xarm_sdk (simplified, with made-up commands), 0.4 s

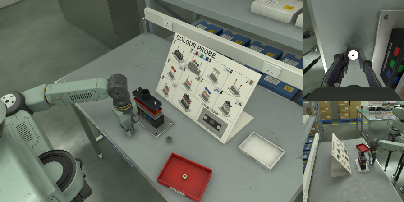R 552 163 22, 0 0 -100, 100 -2 0, 24. Base. Camera 267 -413 820, 41 56 -72, 73 -67 -11
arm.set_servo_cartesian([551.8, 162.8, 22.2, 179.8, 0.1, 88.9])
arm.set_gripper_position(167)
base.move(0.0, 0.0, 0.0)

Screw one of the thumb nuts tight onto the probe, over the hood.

arm.set_servo_cartesian([552.3, 162.8, 29.2, 179.8, 0.1, 92.4])
arm.set_gripper_position(126)
base.move(-0.1, 0.0, 0.0)
